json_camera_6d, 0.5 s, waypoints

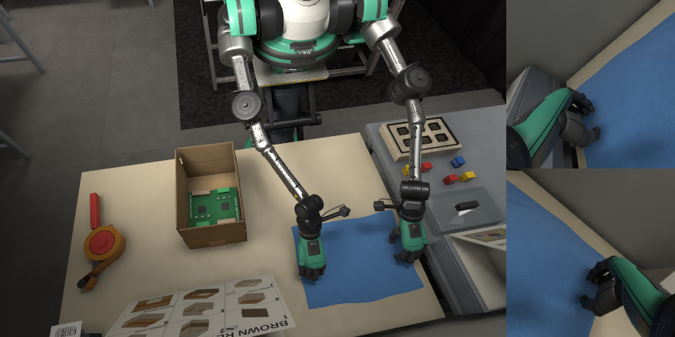R 181 289 871, -1 51 86, 17 85 -50, 32, tips 15 25 124, 21 71 125, 4 73 125, -12 71 122, -28 73 109. L 450 251 895, 1 51 86, -17 -84 51, 32, tips 15 -25 124, 21 -72 125, 4 -72 125, -13 -70 122, -27 -72 109. Base. Camera 1711, 0 -51 -86
{"right": {"position": [0.181, 0.289, 0.871], "rotation": [0.986, -0.139, 0.092, 0.167, 0.848, -0.504], "gripper": 0.032, "thumb": [0.015, 0.025, 0.124], "index": [0.021, 0.071, 0.125], "middle": [0.004, 0.073, 0.125], "ring": [-0.012, 0.071, 0.122], "little": [-0.028, 0.073, 0.109]}, "left": {"position": [0.450, 0.251, 0.895], "rotation": [-0.986, 0.147, -0.082, -0.168, -0.844, 0.508], "gripper": 0.032, "thumb": [0.015, -0.025, 0.124], "index": [0.021, -0.072, 0.125], "middle": [0.004, -0.072, 0.125], "ring": [-0.013, -0.070, 0.122], "little": [-0.027, -0.072, 0.109]}, "base": [0.000, 0.000, 0.000]}

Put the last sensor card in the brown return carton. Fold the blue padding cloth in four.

{"right": {"position": [0.180, 0.293, 0.876], "rotation": [0.986, -0.138, 0.092, 0.166, 0.849, -0.502], "gripper": 0.012, "thumb": [0.016, 0.035, 0.122], "index": [0.021, 0.064, 0.124], "middle": [0.004, 0.067, 0.124], "ring": [-0.012, 0.066, 0.122], "little": [-0.028, 0.068, 0.109]}, "left": {"position": [0.450, 0.254, 0.899], "rotation": [-0.986, 0.147, -0.080, -0.167, -0.849, 0.501], "gripper": 0.019, "thumb": [0.016, -0.032, 0.123], "index": [0.021, -0.065, 0.124], "middle": [0.004, -0.067, 0.125], "ring": [-0.013, -0.065, 0.122], "little": [-0.028, -0.067, 0.109]}, "base": [0.000, 0.000, 0.000]}
